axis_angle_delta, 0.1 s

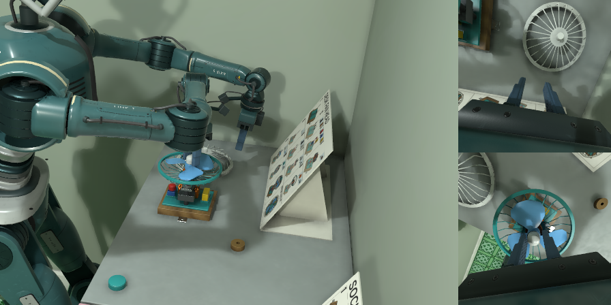R 403 78 151, 0 0 -100, 49 -87 0, 31. L 565 249 111, -15 5 -99, 27 96 0, 37. Base. Camera 274 -1269 882, 15 87 -46, 99 -13 8

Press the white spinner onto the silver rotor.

right position: -0.1 0.1 0.0; rotation: -0.85 0.16 0.50 0.1; gripper: 3.8
left position: -3.9 2.6 -0.2; rotation: -0.05 -0.29 0.96 12.4; gripper: 2.9
base: 0.0 0.0 0.0
